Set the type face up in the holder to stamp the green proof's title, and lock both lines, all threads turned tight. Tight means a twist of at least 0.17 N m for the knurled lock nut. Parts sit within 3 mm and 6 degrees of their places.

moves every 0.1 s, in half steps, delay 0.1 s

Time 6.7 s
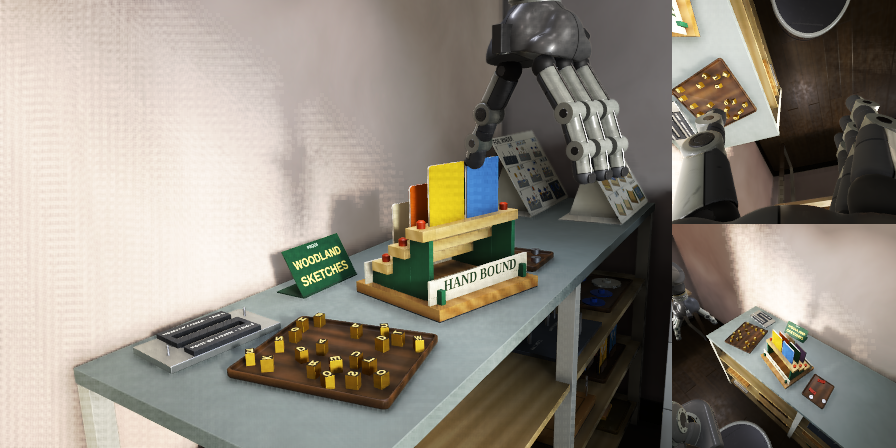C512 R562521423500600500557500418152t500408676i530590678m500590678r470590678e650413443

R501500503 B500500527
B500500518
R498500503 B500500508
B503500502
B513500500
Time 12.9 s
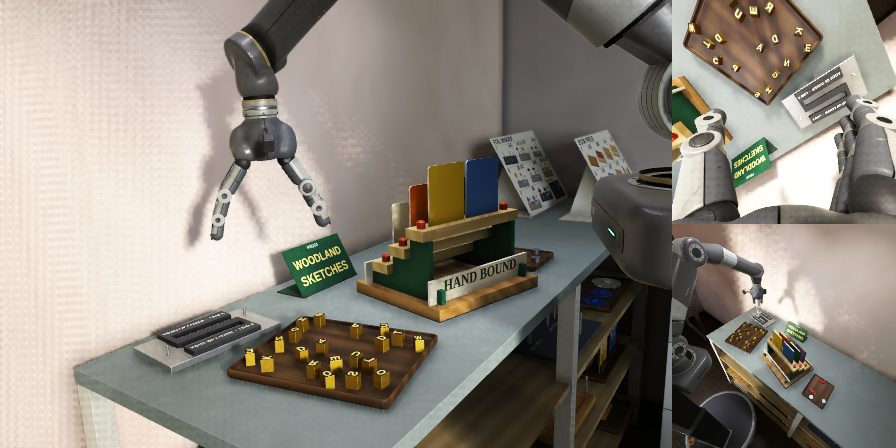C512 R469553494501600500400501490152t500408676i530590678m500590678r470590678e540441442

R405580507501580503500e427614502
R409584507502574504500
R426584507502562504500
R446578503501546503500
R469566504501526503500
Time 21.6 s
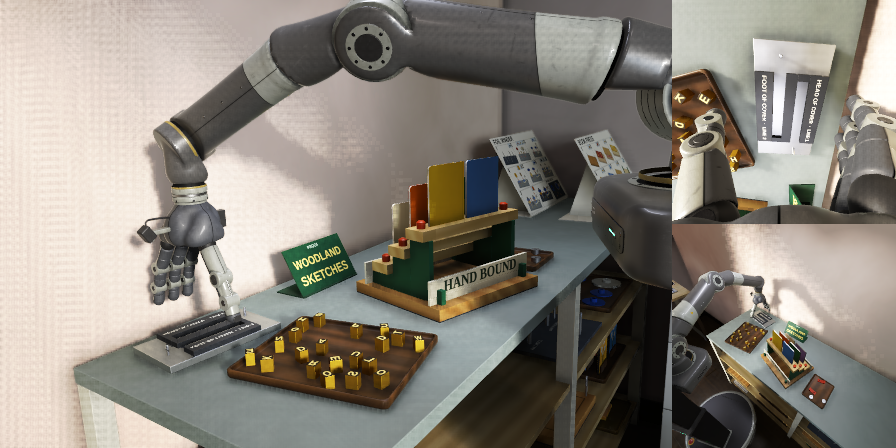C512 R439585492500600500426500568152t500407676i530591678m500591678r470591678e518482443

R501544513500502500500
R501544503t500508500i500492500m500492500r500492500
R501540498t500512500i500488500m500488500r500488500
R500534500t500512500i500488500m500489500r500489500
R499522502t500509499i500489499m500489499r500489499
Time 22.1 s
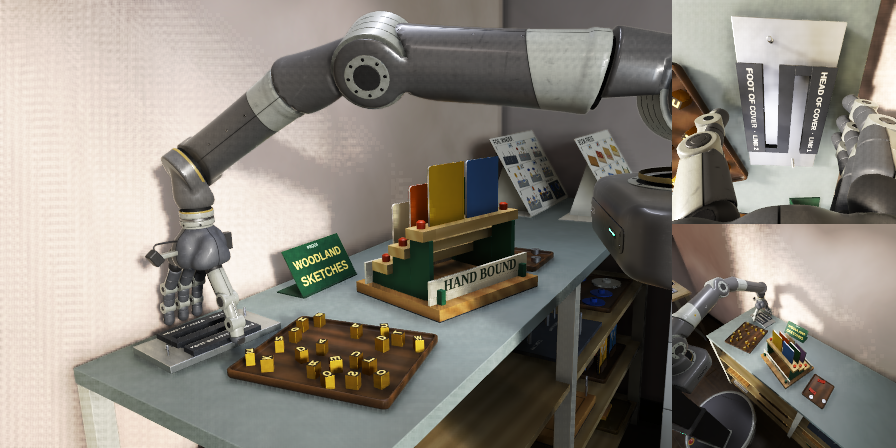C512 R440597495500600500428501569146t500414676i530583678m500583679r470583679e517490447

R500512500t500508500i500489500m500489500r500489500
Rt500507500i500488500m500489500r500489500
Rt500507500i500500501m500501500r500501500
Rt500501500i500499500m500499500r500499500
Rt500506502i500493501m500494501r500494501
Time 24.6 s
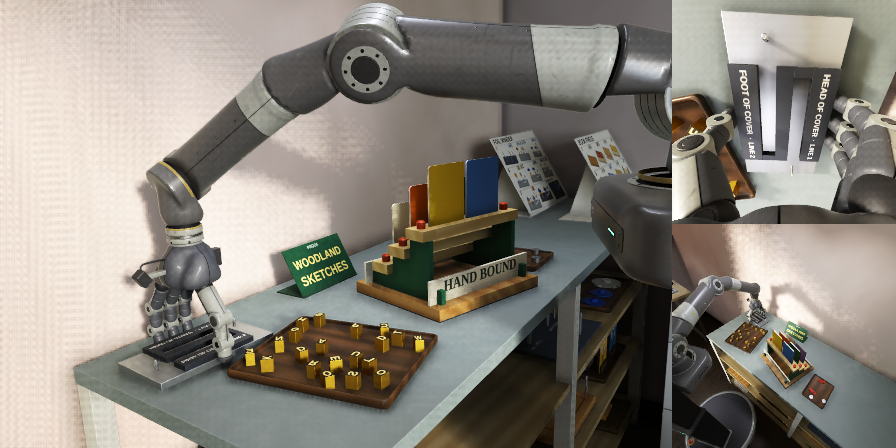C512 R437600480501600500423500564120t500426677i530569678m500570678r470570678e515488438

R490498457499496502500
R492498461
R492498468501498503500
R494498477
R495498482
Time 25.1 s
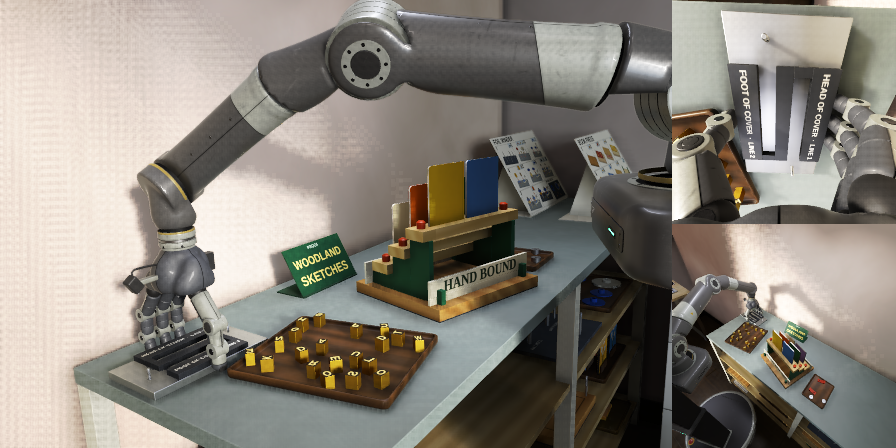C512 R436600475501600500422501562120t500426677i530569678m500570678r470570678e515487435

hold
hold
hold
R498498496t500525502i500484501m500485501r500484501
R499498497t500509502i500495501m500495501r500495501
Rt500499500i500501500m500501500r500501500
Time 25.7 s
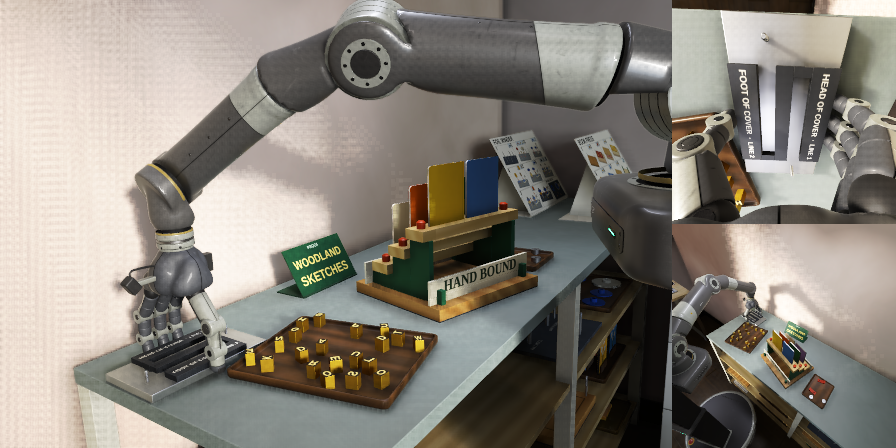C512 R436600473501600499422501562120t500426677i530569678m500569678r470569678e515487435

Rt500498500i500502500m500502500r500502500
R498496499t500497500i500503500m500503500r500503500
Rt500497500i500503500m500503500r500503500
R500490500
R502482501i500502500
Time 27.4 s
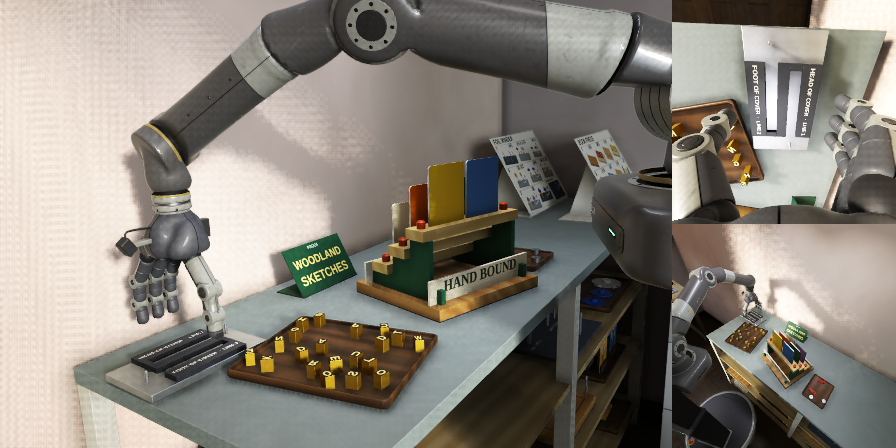C512 R436585473500600500422500562129t500422676i530574678m500574678r470574678e517476433

Rt500491500i500529492m500511500r500528492
Rt500488500i500539484m500514500r500540483
Rt500492501i500535481m500511500r500535482
Rt500495500r500523486
Rt500496499
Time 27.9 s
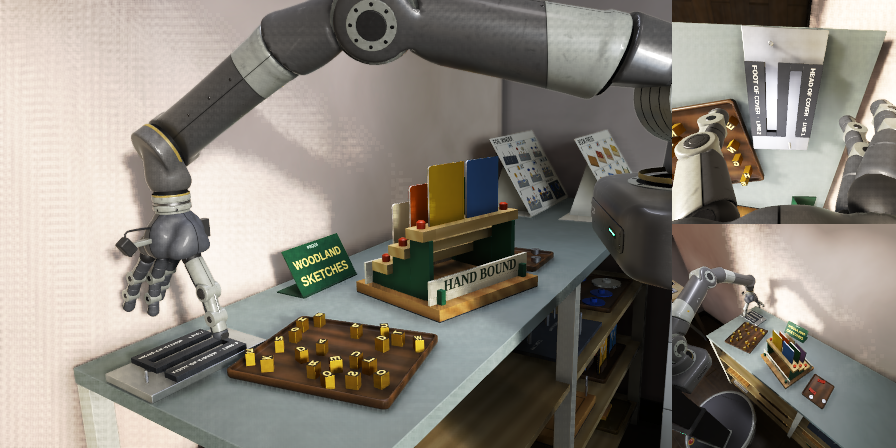C512 R436585473500600500422500562152t500410677i530621659m500591678r470622659e517476433

Rt500497499i500503498
Ri500502499
R503500499500496500500t500508500m500491500
R506500499500492500500t500512500m500488500
R514498500500482500500t500511500m500489500
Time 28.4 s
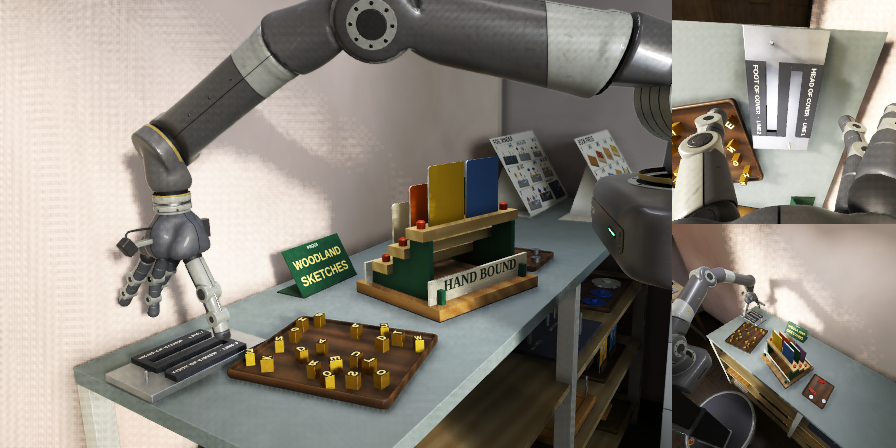C512 R436585473500600500420500560145t500415677i530625656m500583679r470625657e517476433

R528498501500468500500t500509499m500490499e509472494
R542498501500452500500t500508499m500490499
R552498501500438500500t500507499m500490499
R558498502500430500500t500507500m500489500
R563498503500428500500t500507500m500488500
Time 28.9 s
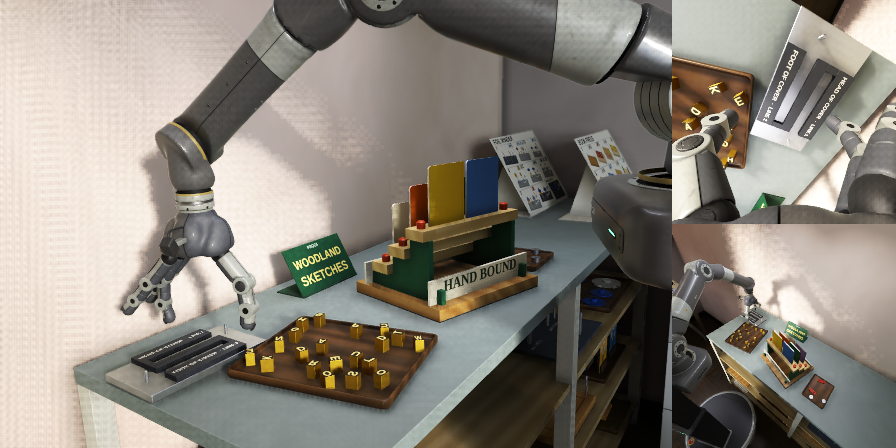C512 R448585473499600500401499514117t500427676i530625657m500567678r470625657e523463434

R562498500500428500500t500507500m500487500
R560498499500428500500t500508500m500488500
R562498500500428500500t500509500m500488500
R561498502500428500500t500509500m500488500
R561498502500428500500t500509500m500488500
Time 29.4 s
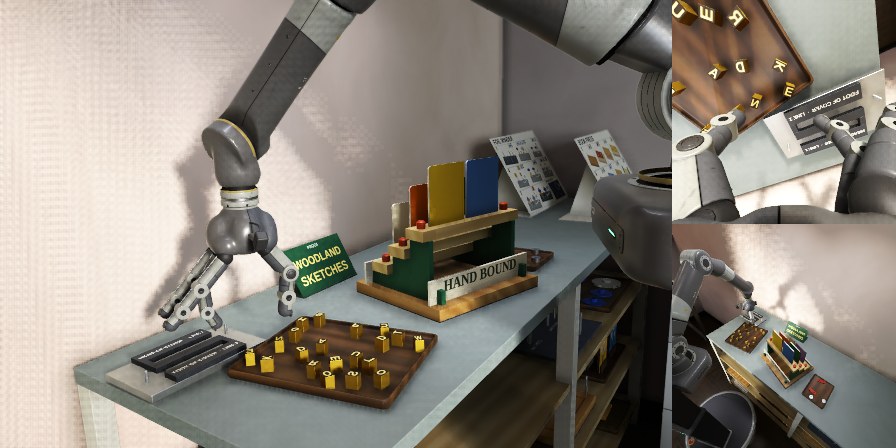C512 R464584473498600499412498452091t500436676i530625657m500550678r470625657e531451440

R562498500498428499500t500509500m500488500
R562498500498428499500t500510500m500488500
R561498502500428500500t500510500m500488500
R561498502500426500500t500511500m500488500
R562500500498426499500t500512500m500489500e534476525
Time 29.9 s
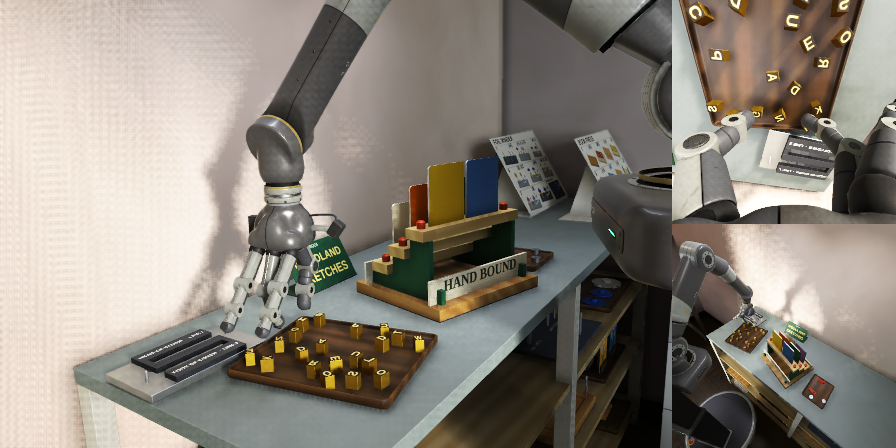C512 R481584474498600498465498406060t500449676i530625657m500532678r470625657e541441449

R561500502499428497500t500512500m500495500e532480524
R559498501499428497500t500512500m500496500e535480528
R559498501498428499500t500512500e537480527
R559498501498430499500t500513500
R555500500498436499500t500503499i500499500m500496499
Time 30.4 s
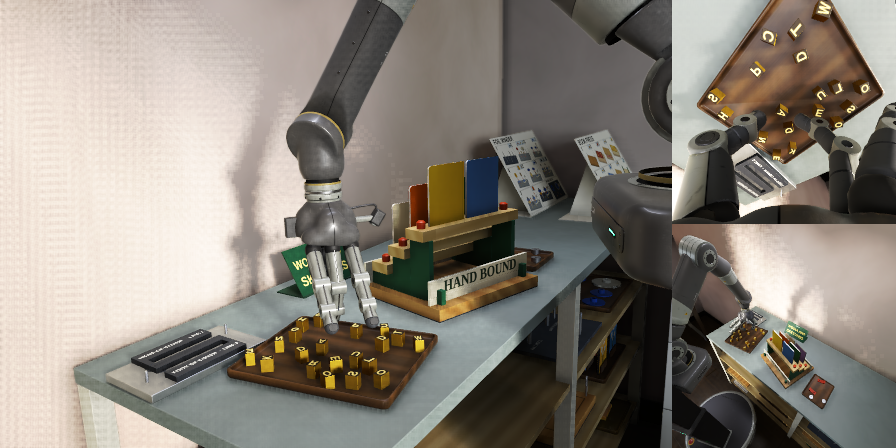C512 R498584474501600497535497406035t500465676i530625657m500524678r470625657e552435457

R543500500498446499500t500511497i500497503m500482494r500497502
R532500499500462500500t500503500i500500499m500499500r500500499
R519500500500478500500t500511497i500497503m500488496r500499501
R510500499t500501501i500500499m500510503r500502498
R503500499499498497500i500504496r500501499
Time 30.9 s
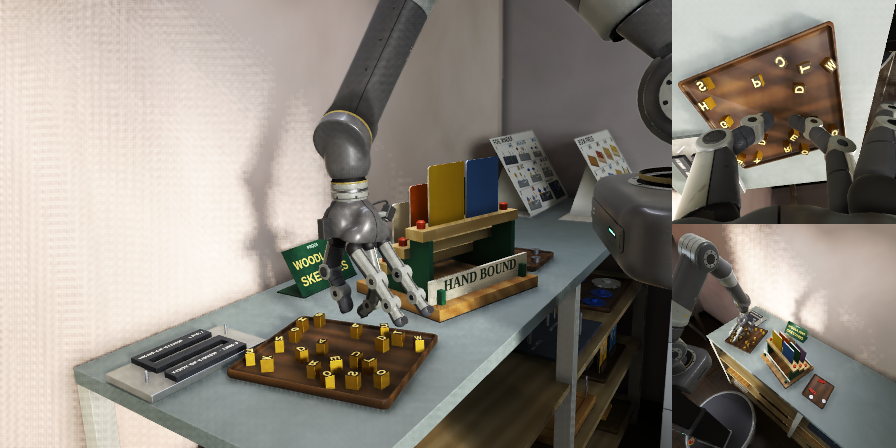C512 R508584474502600497567497426014t500477674i530621661m500513675r470625657e559432461

Rm500510503
R499500502500500500500t500499501i500503497r500504496
R500500500i500503497r500505496
hold
Ri500503497r500504496
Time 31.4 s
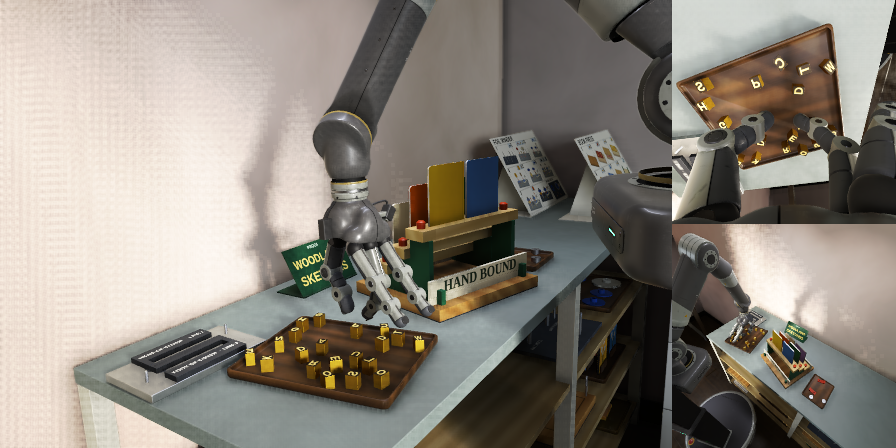C512 R508584474503600497568496427025t500474676i530620661m500523678r470624658e559432461

Rr500501499
Ri500503497
Ri500503497
R510504499i500503497
R528512501i500503497
R539520502i500504497
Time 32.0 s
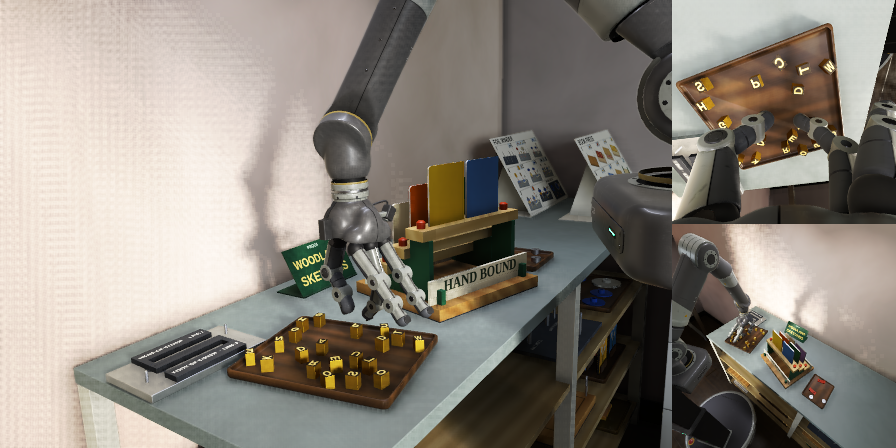C512 R509584474503600497568496427025t500474676i530617664m500523678r470625657e559432461

R542526501
R532526499
R514522500i500505496
R504516501i500505496
R500510500i500504496
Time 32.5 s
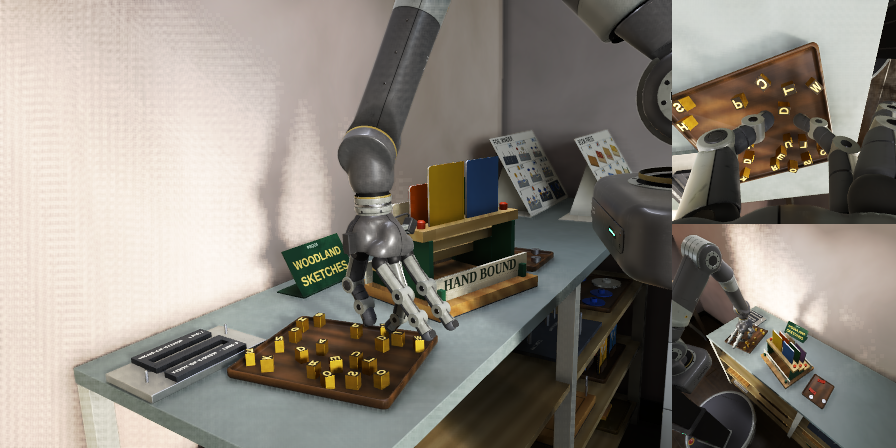C512 R517590474502600497568496427025t500474676i530621661m500523678r470625657e559433463

hold
Ri500503497
R500500500i500503497
hold
hold
R501506498
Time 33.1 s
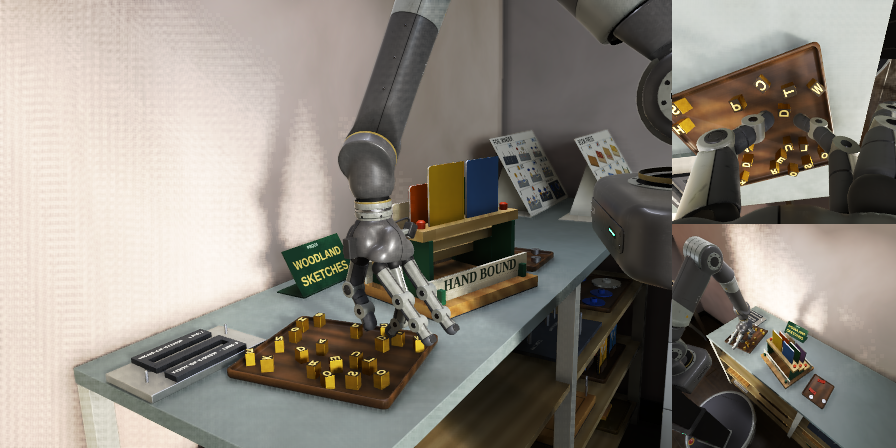C512 R517592474503600497568496427025t500474676i530621661m500523678r470625657e558434464

R502514497i500503497
R501522498
R500526500t500504500i500504496m500496500
R500520500t500505500m500495500
R500510500t500505500m500495500
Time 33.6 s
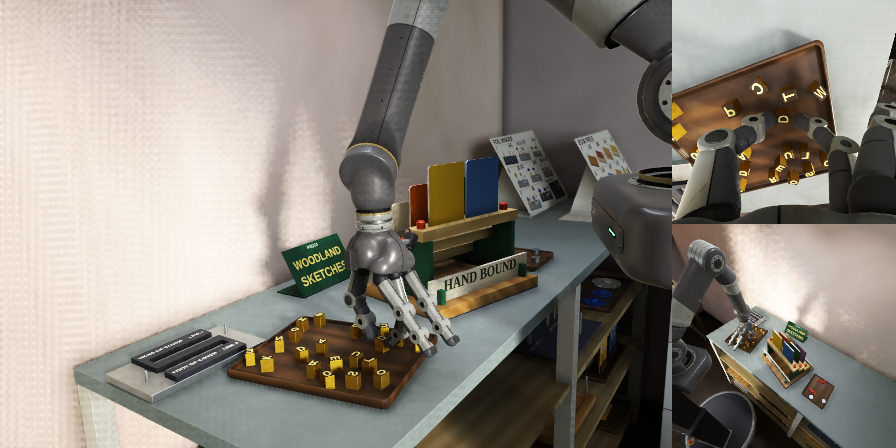C512 R517597474503600497568496426020t500477676i530620661m500521678r470625657e554438465

Rt500505500m500495500
Rt500499500m500499500
Rt500503499i500504496m500495498r500499501
Rt500507497i500501499m500489495r500495505
R500498500t500510496i500497503m500485494r500493506
R500486500i500494505r500491507
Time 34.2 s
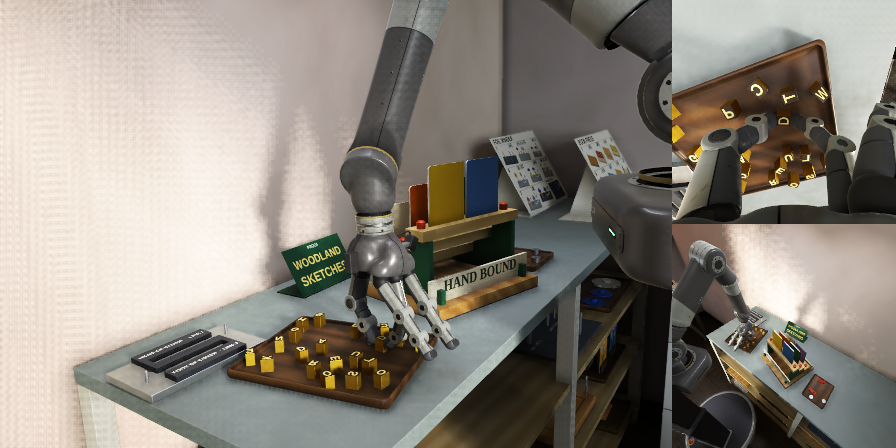C512 R517597474503600497568496427015t500479676i530618663m500517677r470622659e554438465

R500470500i500494505r500491507
R497456498500504500500i500494504r500494505
R488448500500512500500i500495503r500497502
R467460500498532499500i500498501
R443478496497554498500i500501499r500498501e478502479
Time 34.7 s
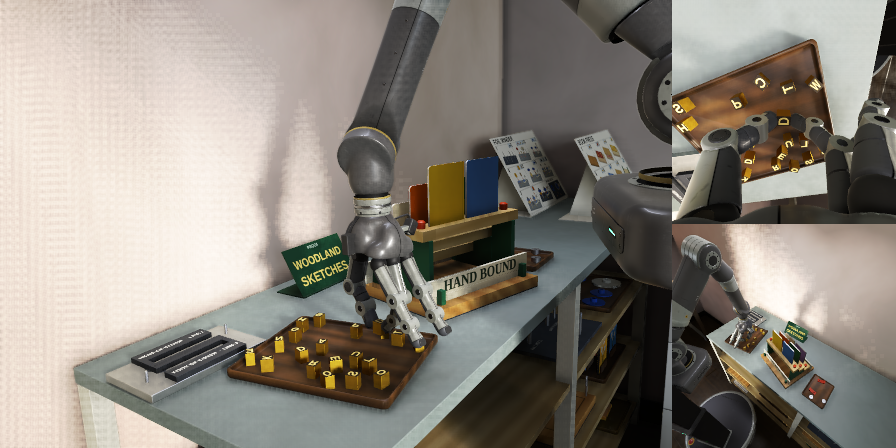C512 R516589473502600498565497424014t500480675i530607671m500517677r470609670e559432462

R418492494497574498500r500497502
R402498493497588498500
R397500492496596499500r500496502
R396500491496598502500r500498501
R396500491496598502500
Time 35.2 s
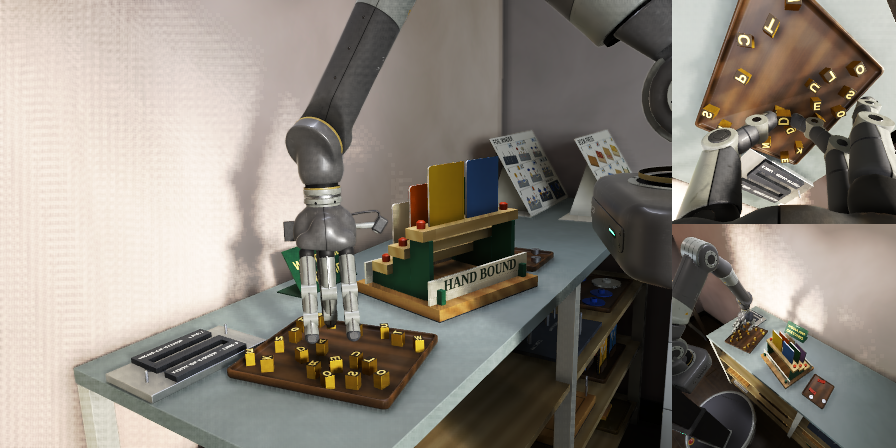C512 R490586472499600492487492401014t500480675i530603674m500517677r470604672e546439455

R396500491496598502500r500497501
R397500492497598505500
R397500492498598506500e451538444
R397500492499598504500t500509497r500495502e450542434
R397500490499596504500e451548432
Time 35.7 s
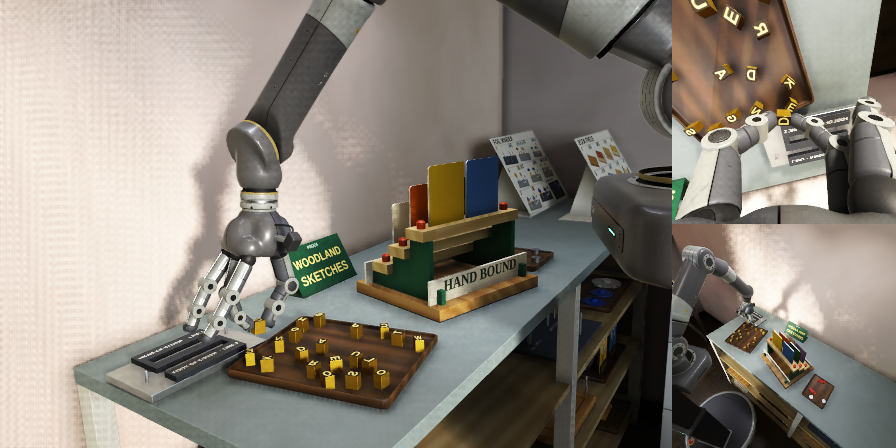C512 R464586469491599493417489446014t500480675i530603674m500517677r470601674e534448444

R400500492500594507500r500495502e452554430
R405500492503590507500e456562433
R407502492503586507500e458572436
R412506492503582507500
R432510494502564504500
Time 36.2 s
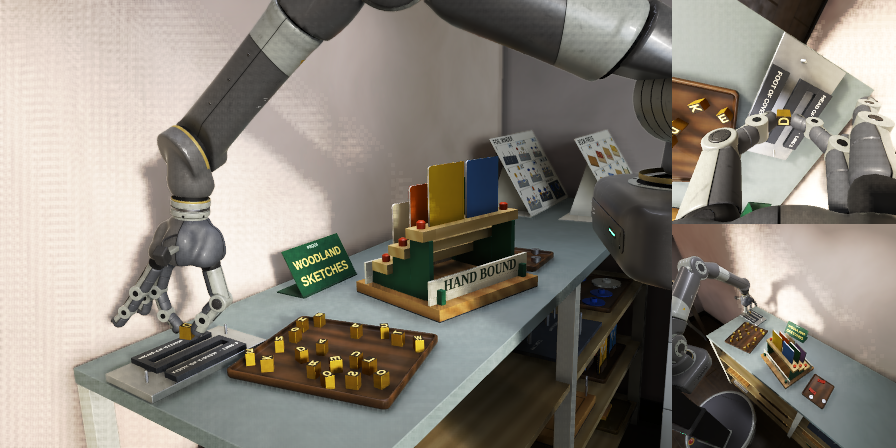C512 R436586467486599504406485531014t500480675i530603674m500517677r470595676e521465426

R458514499502540504500
R481514504502520504500
R493512503
R500508500
hold
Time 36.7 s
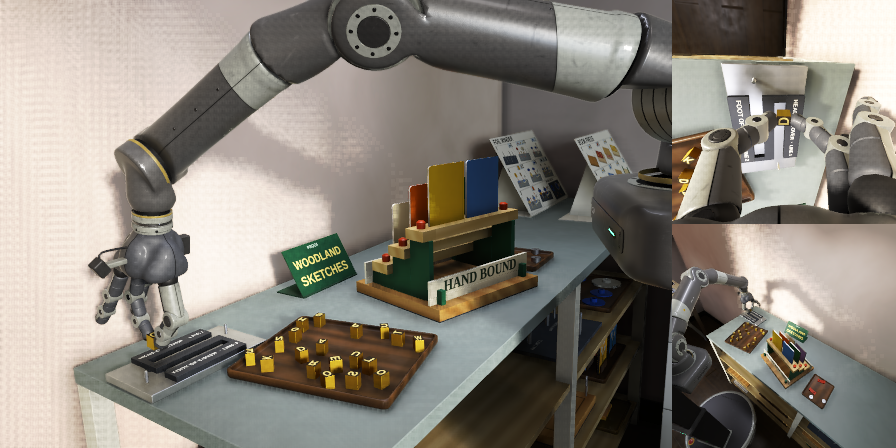C512 R425589466486598511423483561014t500480675i530603674m500517677r470595676e516479421

hold
hold
hold
R502508504
R504514505
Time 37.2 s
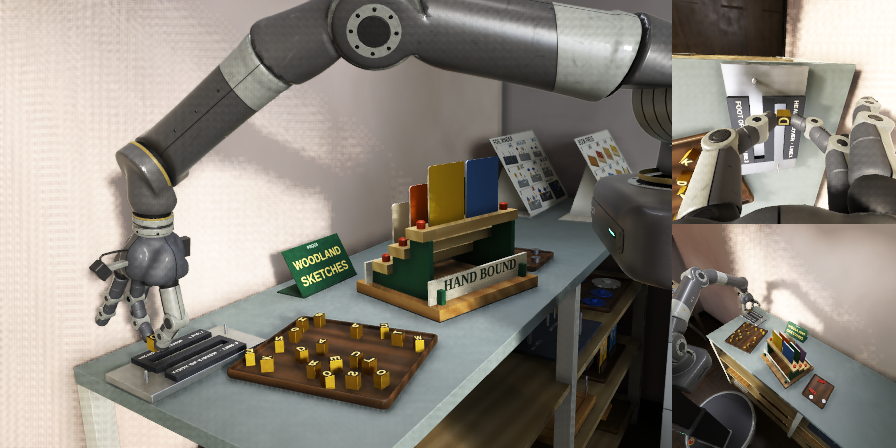C512 R425590466486598511422482561014t500480675i530603674m500517677r470595676e516478421

R503516502
R500514500501500503500
R498512499
R498508499500502500500
R499504497499500497500
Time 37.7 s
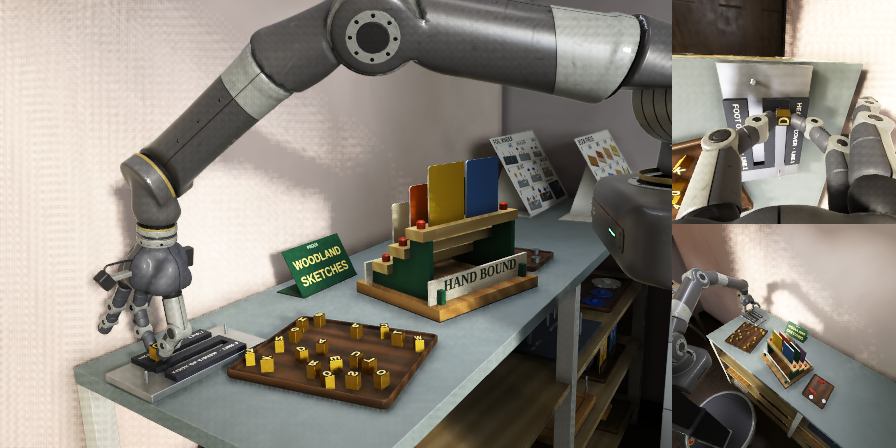C512 R426594466485598511423481561014t500480675i530603674m500517677r470595676e515480422

R499504497498500496500
R498504499493500493500
R496506502489500488500t500507498i500504497m500490497
R493504503490500486500t500502499i500502499m500496499
R494502501492500490500t500499500i500501500m500501500
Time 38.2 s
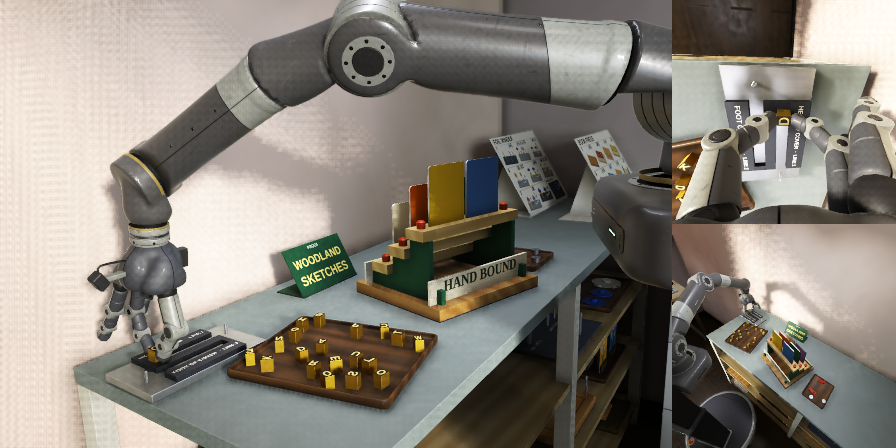C512 R425595466494600505422492562015t500480675i530601674m500518678r470595676e514489428

R497502501494500494500t500498500m500502500
Rt500498500
Ri500499500m500500499
Rt500498500i500504498m500500499r500505497
Ri500503498
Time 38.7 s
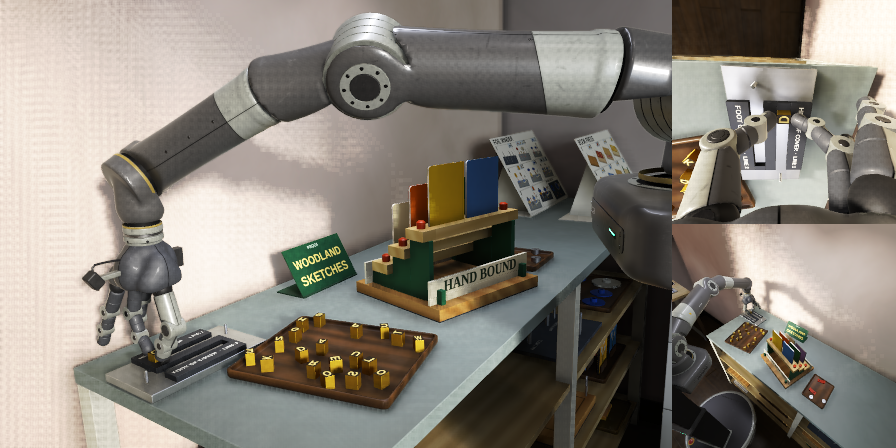C512 R425595466497600502422496562018t500478675i530602674m500520678r470595676e513492430

R500498500t500496500i500501500m500502500r500505498
R500486500i500501500
R500472500t500498500i500506496r500506497
R511462502500506500500i500510493m500502500r500514492
R527464506500512500500t500500501i500511492r500516490
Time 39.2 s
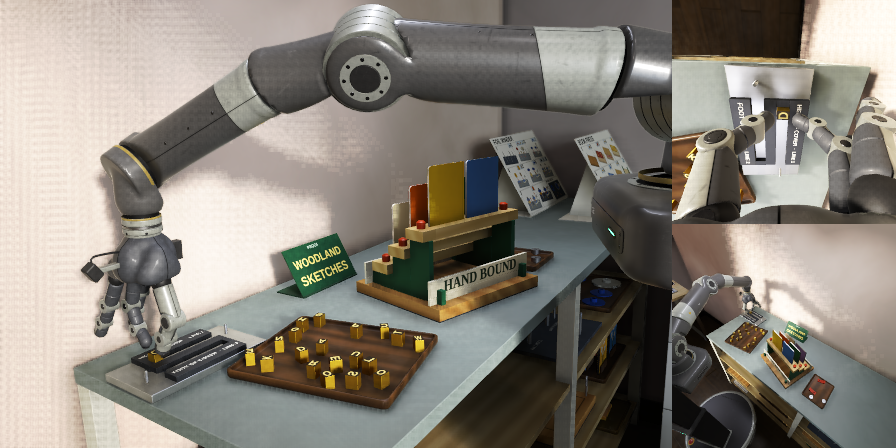C512 R425591466496600502422496562024t500475675i530606672m500522678r470603672e514490430

R551474514500524500500r500515489
R573488519500536500500i500513490r500511492
R591496522501544498500r500507494
R609498526499552497500r500505496e525432466
R622500530499558497500
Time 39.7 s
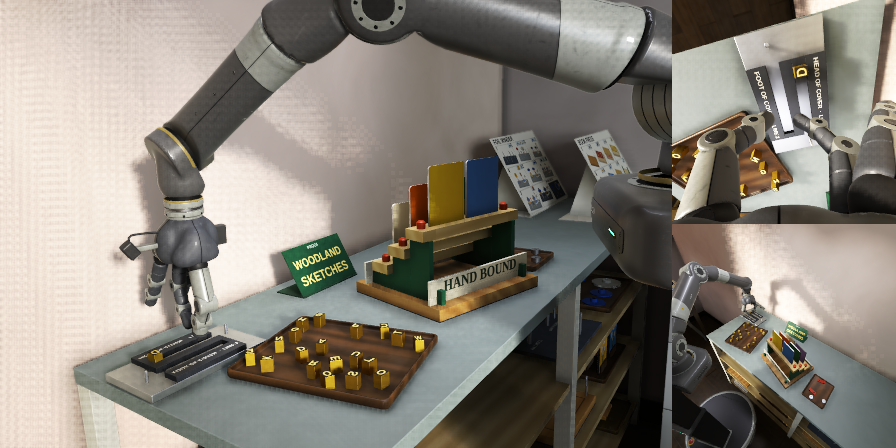C512 R447586472497600503450496587025t500475676i530620661m500523678r470623658e520467421

R624504529499560497500i500505496
R614508527499554497500
R582516521499540497500i500503497
R552520515499526497500
R524522506
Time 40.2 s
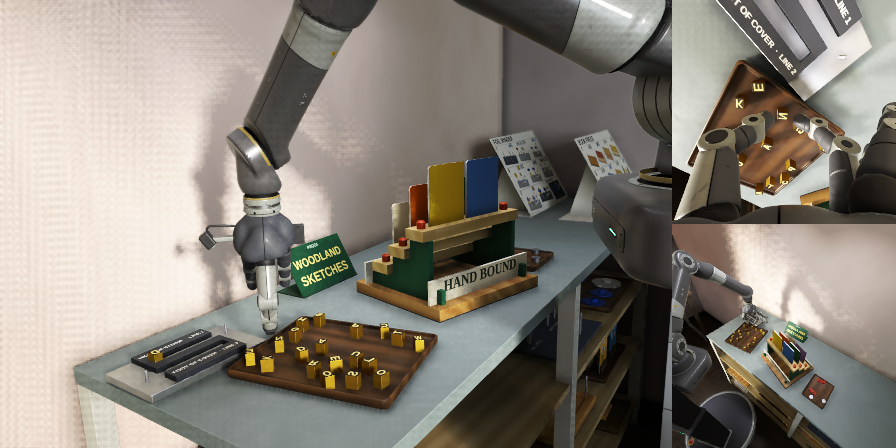C512 R472588478499600503490496599025t500475676i530624657m500523678r470625657e524458418

R506518502501502498500
R501510498
R501504498
R500502500
hold
